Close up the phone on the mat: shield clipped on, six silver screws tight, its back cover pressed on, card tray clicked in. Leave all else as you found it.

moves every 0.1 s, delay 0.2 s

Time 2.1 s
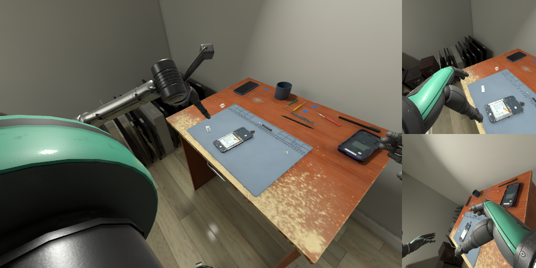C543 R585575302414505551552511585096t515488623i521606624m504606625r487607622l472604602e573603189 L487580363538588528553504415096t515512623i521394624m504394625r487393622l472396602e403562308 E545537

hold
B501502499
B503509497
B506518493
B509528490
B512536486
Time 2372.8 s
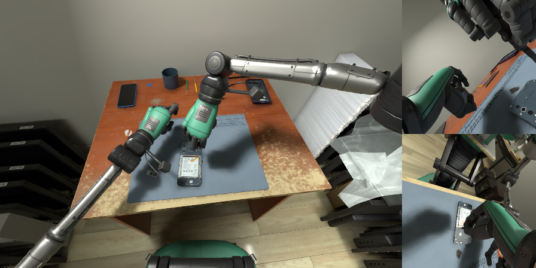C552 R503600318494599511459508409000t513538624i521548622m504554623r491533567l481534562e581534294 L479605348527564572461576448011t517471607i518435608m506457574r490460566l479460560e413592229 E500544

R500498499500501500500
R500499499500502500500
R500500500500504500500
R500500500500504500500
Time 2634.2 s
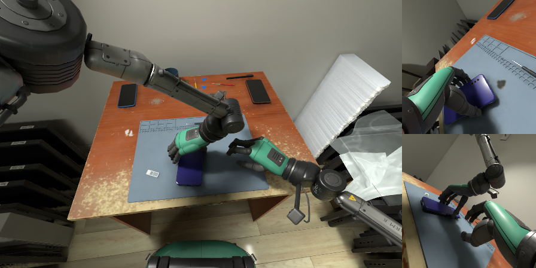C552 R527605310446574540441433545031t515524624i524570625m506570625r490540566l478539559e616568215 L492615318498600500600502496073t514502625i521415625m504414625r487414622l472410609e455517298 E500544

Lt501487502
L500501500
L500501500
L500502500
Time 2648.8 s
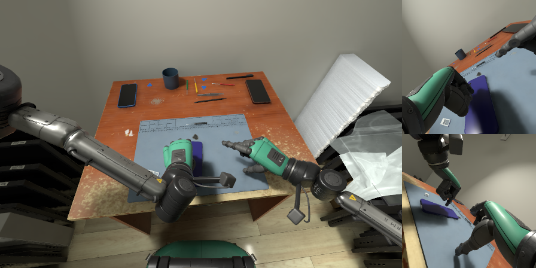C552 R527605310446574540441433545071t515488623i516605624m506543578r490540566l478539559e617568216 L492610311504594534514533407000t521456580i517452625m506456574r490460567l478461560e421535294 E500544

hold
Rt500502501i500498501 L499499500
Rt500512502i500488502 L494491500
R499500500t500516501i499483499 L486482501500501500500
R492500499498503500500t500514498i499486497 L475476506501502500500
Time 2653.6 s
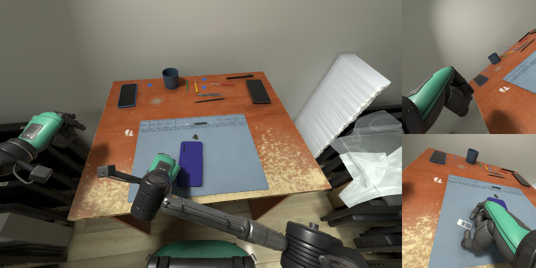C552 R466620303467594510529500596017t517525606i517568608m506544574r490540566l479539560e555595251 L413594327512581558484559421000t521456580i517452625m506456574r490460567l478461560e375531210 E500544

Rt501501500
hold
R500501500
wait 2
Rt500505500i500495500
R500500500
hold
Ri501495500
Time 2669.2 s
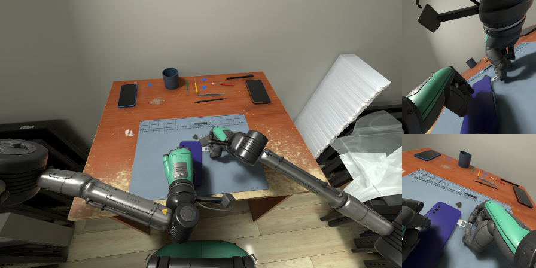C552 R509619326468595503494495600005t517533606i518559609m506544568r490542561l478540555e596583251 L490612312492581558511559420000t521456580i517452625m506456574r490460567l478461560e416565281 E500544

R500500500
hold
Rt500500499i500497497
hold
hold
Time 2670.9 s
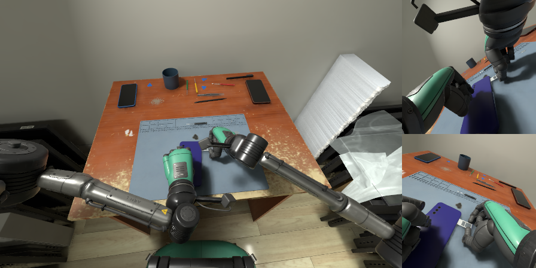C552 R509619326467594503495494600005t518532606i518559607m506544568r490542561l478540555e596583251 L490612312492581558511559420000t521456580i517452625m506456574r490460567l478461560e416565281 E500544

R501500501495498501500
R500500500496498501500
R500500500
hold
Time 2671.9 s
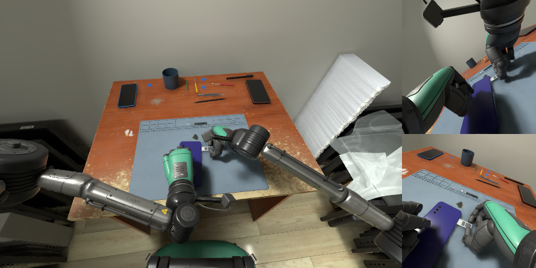C552 R509619326466594496492501600005t518532606i518559608m506544568r490542561l478540555e597582253 L490612312492581558511559420000t521456580i517452625m506456574r490460567l478461560e416565281 E500544

Rt500502499i500497499
hold
R500500500
hold
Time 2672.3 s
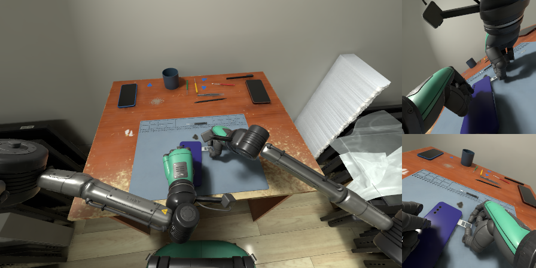C552 R509619326466594496492501600005t518532606i518559609m506544568r490542561l478540555e596582253 L490612312492581558511559420000t521456580i517452625m506456574r490460567l478461560e416565281 E500544

hold
hold
R500500500
hold
hold
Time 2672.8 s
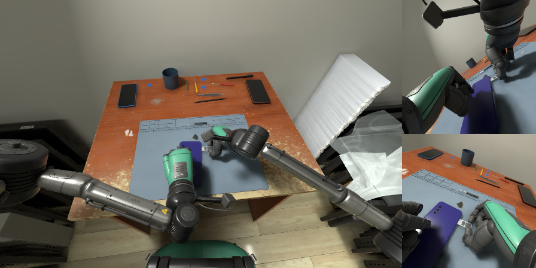C552 R509619326466594496492501600005t518532606i518559609m506544568r490542561l478540555e596582253 L490612312492581558511559420000t521456580i517452625m506456574r490460567l478461560e416565281 E500544

hold
R499499500
hold
hold
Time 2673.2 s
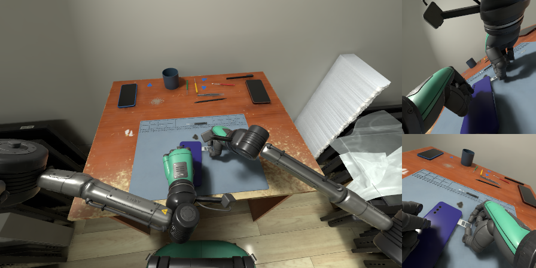C552 R509619326466594496492501600005t518532606i518559609m506544568r490542561l478540555e596582253 L490612312492581558511559420000t521456580i517452625m506456574r490460567l478461560e416565281 E500544

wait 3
Rt500501499
Ri501496497
R500501500
R500501499499501500500
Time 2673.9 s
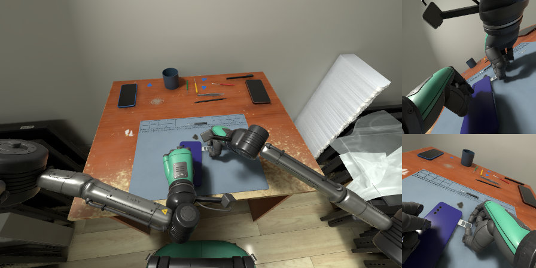C552 R508619326466594496492501600005t518532606i518559609m506544568r490542561l478540555e596582253 L490612312492581558511559420000t521456580i517452625m506456574r490460567l478461560e416565281 E500544

hold
hold
hold
R499500500
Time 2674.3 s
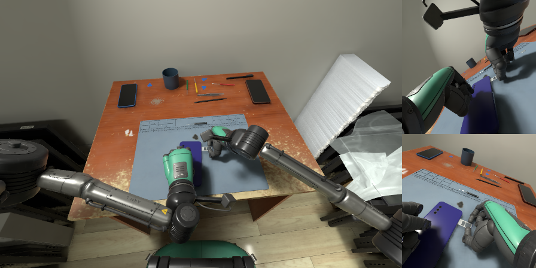C552 R508620326466594496493502600005t518532607i518559608m506544568r490542561l478540555e596582253 L490612312492581558511559420000t521456580i517452625m506456574r490460567l478461560e416565281 E500544

R499500500500501500500
hold
hold
R499499500
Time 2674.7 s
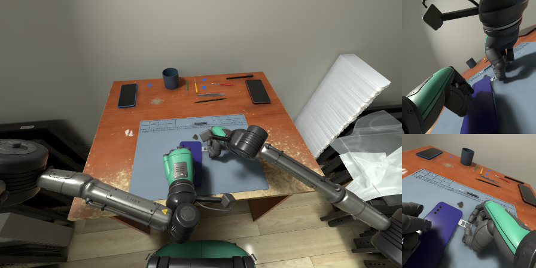C552 R508620326466594496493502600005t518532607i518559608m506544568r490542561l478540555e596582253 L490612312492581558511559420000t521456580i517452625m506456574r490460567l478461560e416565281 E500544

hold
hold
R500500499500501500500
hold
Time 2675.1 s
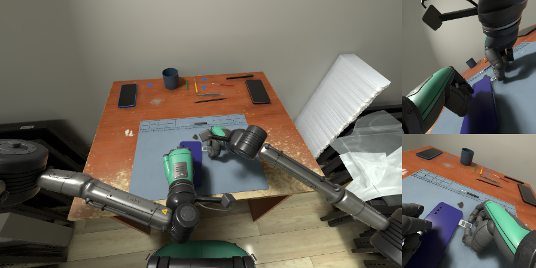C552 R508620326466594496493502600005t518532607i518559608m506544568r490542561l478540555e595583253 L490612312492581558511559420000t521456580i517452625m506456574r490460567l478461560e416565281 E500544

hold
hold
R499499500500501499500
R498499500501502498500
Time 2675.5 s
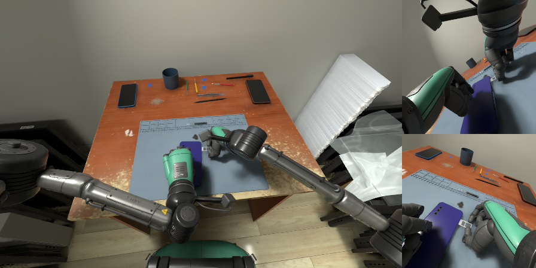C552 R508620326466594496494502600005t518532607i518559608m506544568r490542561l478540555e595583253 L490612312492581558511559420000t521456580i517452625m506456574r490460567l478461560e416565281 E500544

R498499499501502498500
R498499499500502498500
R497499499
R496499500
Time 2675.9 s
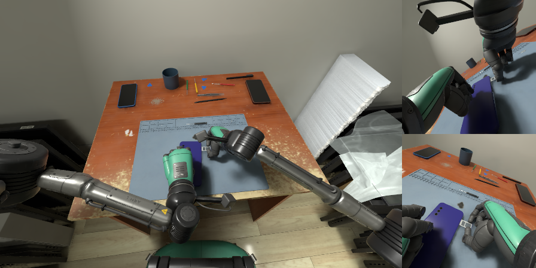C552 R507619326468595498497501600005t518532607i518559608m506544568r490542561l478540555e594584253 L490612312492581558511559420000t521456580i517452625m506456574r490460567l478461560e416565281 E500544

R496500500
R496500500
R496500500
R496500500
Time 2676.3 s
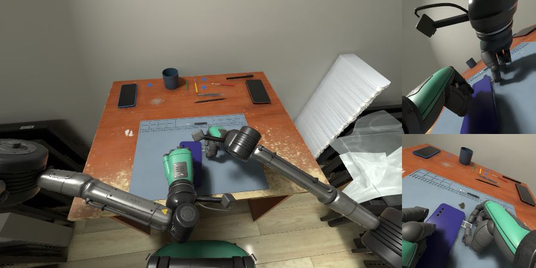C552 R506619326468595498497502600005t518532607i518559608m506544568r490542561l478540555e592584254 L490612312492581558511559420000t521456580i517452625m506456574r490460567l478461560e416565281 E500544

R496500500
R496499500
hold
Ri500497499
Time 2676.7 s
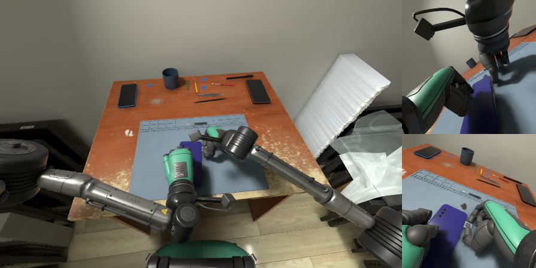C552 R504619326468595498497502600005t518532607i518559608m506544568r490542561l478540555e591585255 L490612312492581558511559420000t521456580i517452625m506456574r490460567l478461560e416565281 E500544

hold
hold
Rt500501499i500498499
Rt501500500i500500499
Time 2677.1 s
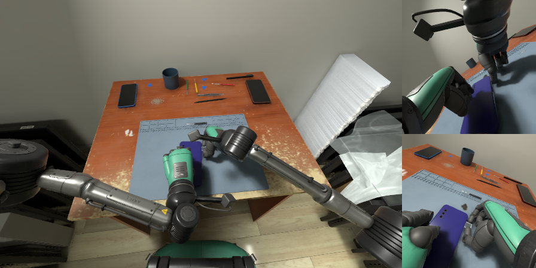C552 R504619326468595498497502600005t518532607i518559608m506544568r490542561l478540555e591585255 L490612312492581558511559420000t521456580i517452625m506456574r490460567l478461560e416565281 E500544

Rt500499500i500501500
Rt500498500i500502500
Rt500497500i500503500
Rt499492501i499509500m500500502r500500502l500500502
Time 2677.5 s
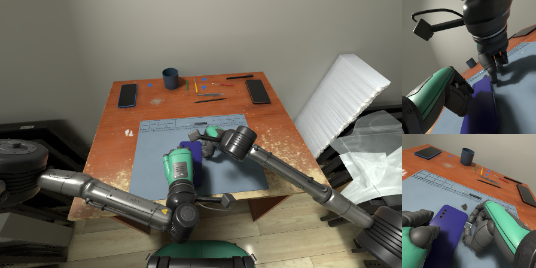C552 R504619326468595498497502600006t518531607i518559608m506544568r490542561l478540555e591585255 L490612312492581558511559420000t521456580i517452625m506456574r490460567l478461560e416565281 E500544

Ri499510500m500499505r500499503l500499503
Rt499496500i499507500r500498503
Rm500500504r500499503l501499502
Rt500500499
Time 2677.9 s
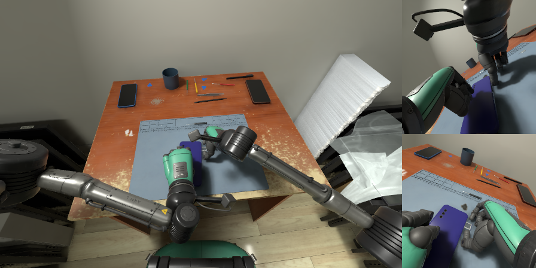C552 R504619326468595498497502600018t517524607i517570608m506543573r490540564l478539558e591585255 L490612312492581558511559420000t521456580i517452625m506456574r490460567l478461560e416565281 E500544

Rl501500501
Rr500500501l500500501
R501500500
R502499500
R503498499
R505496499
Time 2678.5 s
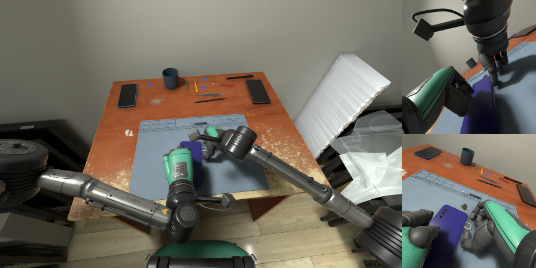C552 R504619326468595498497502600019t517524606i517570608m506544574r490540566l478539560e591585255 L490612312492581558511559420000t521456580i517452625m506456574r490460567l478461560e416565281 E500544

R507493500
R509489500501501501500
R512486499503502505500
R515486497505503510500
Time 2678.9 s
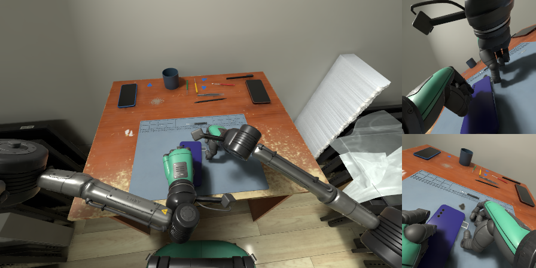C552 R507616326467594499498501600019t517524606i517570608m506544574r490540566l478539560e593584254 L490612312492581558511559420000t521456580i517452625m506456574r490460567l478461560e416565281 E500544

R516487497506504512500e524492479
R513490497506503510500e520492481
R508493498504502507500e513494487
hold
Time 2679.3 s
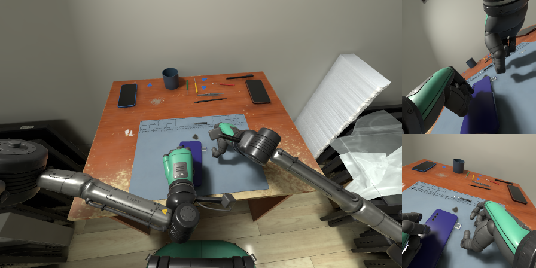C552 R512611325455589507503494600019t517524606i517570608m506544574r490540566l478539560e602581247 L490612312492581558511559420000t521456580i517452625m506456574r490460567l478461560e416565281 E500544

hold
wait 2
Ri500501500
Rt513507503i499508503m500500505r500500501
Rt536524500i500531509m498510532r500500517l500499506
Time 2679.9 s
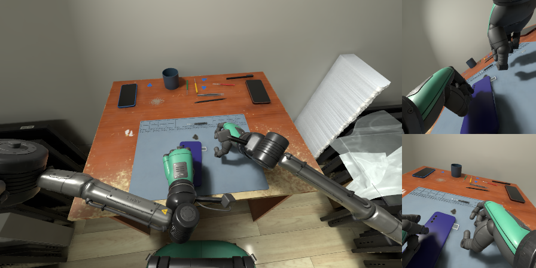C552 R513610325453588508504492600019t517524606i517570608m506544574r490540566l478539560e603580245 L490612312492581558511559420000t521456580i517452625m506456574r490460567l478461560e416565281 E500544

Rt547544489i504556501m497553551r496527548l497508530
Rt536557475i508557489m498597529r493579546l487543544
Rt507558467i508540481m500597494r493598515l481574525
Rt490540473i506515490r496576484l482570498
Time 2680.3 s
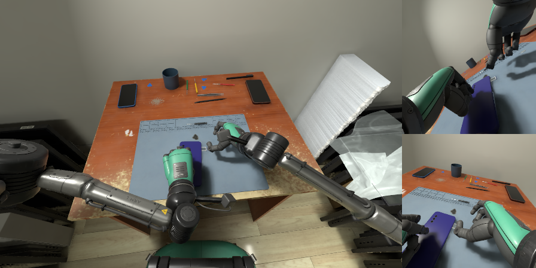C552 R513611325453588508503493600031t567564599i520624612m503594627r486567616l476548592e603580245 L490612312492581558511559420000t521456580i517452625m506456574r490460567l478461560e416565281 E500544

Rt488519486i503506495m501513491r500525488l492535488
Rt495501501i498492509m500493506r500504497l498509494
Rt497485511i492463524m499453521r501479512l500496502
Rt489471515i491431527m500411500r504431510l507463511
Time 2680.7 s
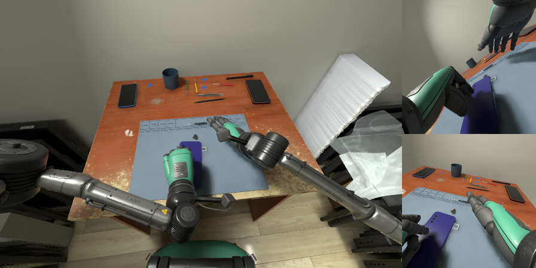C552 R513610325453588508503492600027t560603573i526641600m504648607r483638605l458614593e603580245 L490612312492581558511559420000t521456580i517452625m506456574r490460567l478461560e416565281 E500544

Rt477459509i495426515m502411467r507408475l516430492
Rt469457497i500443501m503445452r506430451l517435467
Rt475470496i501470496r504472454l519467461
Rt485483494i500491498l508493475
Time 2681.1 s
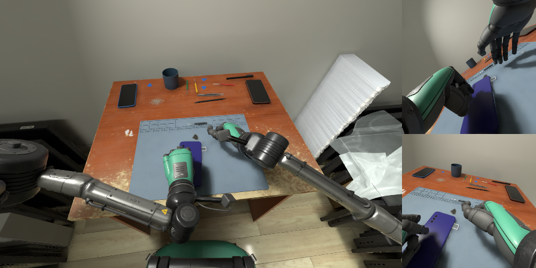C552 R513610325453588508503493600000t542569588i516567628m505551598r488552601l462554596e603580245 L490612312492581558511559420000t521456580i517452625m506456574r490460567l478461560e416565281 E500544

Rt494497496m500499494r500500493l501500491
Rt498499498i500497499l500500495
R500501500t499499499 L500501500500499500500
R499504499 L499503500
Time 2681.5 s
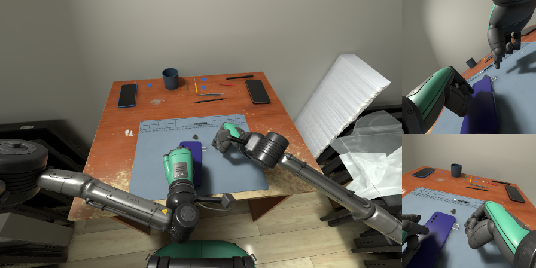C552 R513610325453588508503492600000t522546581i517550625m506544576r490540567l478539562e603580245 L490612312492581558511559420000t521456580i517452625m506456574r490460567l478461560e416565281 E500544

R498507499t499499499 L499505500500498500500
R497508499 L499506500
R497509499 L500505500
R497508499i500501500 L500505500500499500500
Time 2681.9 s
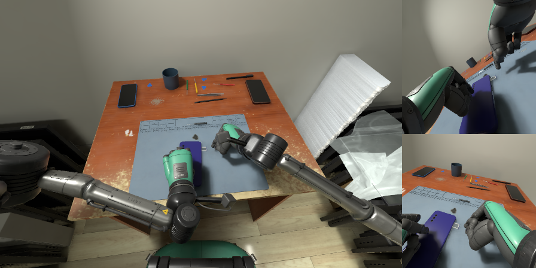C552 R512612325453588508503492600000t521544580i517547624m506543574r490540566l478539560e602581244 L489614312491581558513559420000t521456580i517452625m506456574r490460567l478461560e416566280 E500544

R498507499 L500505500e503500502
R499505500 L500505500
R500503500i500502501 L499505500
R500502500i500502501 L499506501i500502499
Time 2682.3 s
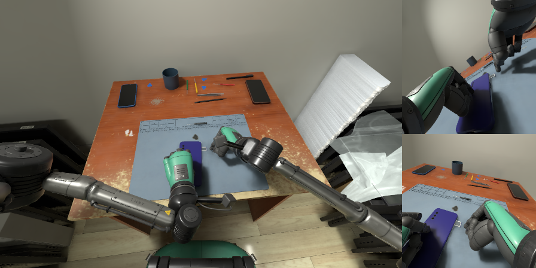C552 R511616324453588508503493600000t521544580i518546624m506543574r490540566l478539560e601582244 L489616312490581558514559420000t521456580i517451625m506456574r490460567l478461560e418566281 E500544

Li500503499
L499505501i500503499
Ri499501500 Li501506498
Ri499502500 Li500504499
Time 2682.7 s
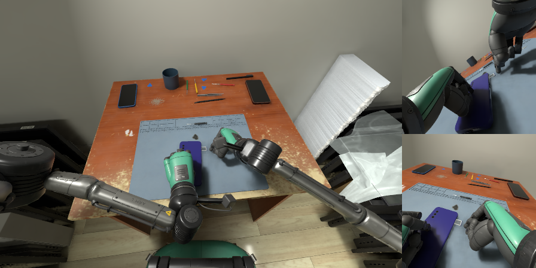C552 R511616324453588508503492600000t521544580i518547624m506543574r490540566l478539560e601582244 L490616312490580559514559421000t521456580i517449625m506456574r490460567l478461560e418567281 E500544

hold
Li501505498
Ri499503501
hold
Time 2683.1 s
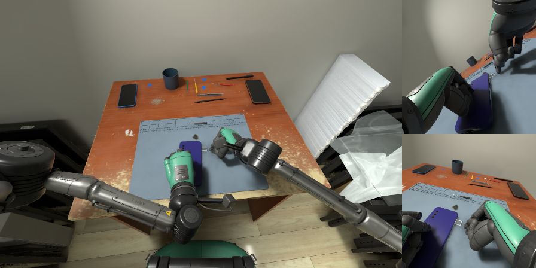C552 R511616324453588508503492600000t521544580i518546624m506543574r490540566l478539560e601582244 L490616312490580559514559421000t521456580i517450625m506456574r490460567l478461560e418566281 E500544

Ri499504501 Li500502499
R499501501 L499506500
R499500502i499504501
R498500502 L499507500
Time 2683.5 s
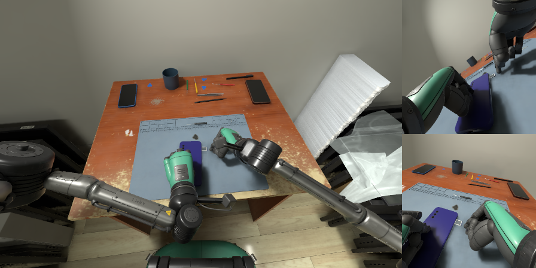C552 R511616324453588508503492600000t521544580i517546624m506543574r490540566l478539560e601582244 L489616312490580559514559421000t521456580i517452625m506456574r490460567l478461560e418566281 E500544

R497499503
R497499503i499505502
R496499502i499504501
R495500501i500501500
